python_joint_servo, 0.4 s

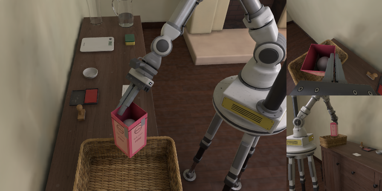R joints -14 35 52 114 18 -2 126, 282 539 1115, 7 76 -64, 100 -9 0, 3. Torso joints 380. Camera -111 884 1686, 46 -55 -70, -76 -65 0
arm.servo_j([-0.247, 0.619, 0.910, 1.995, 0.312, -0.037, 2.200])
arm.gripper.move(0.003)
torso.move(0.380)

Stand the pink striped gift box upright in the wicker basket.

arm.servo_j([-0.388, 0.628, 0.861, 1.953, 0.343, -0.044, 2.199])
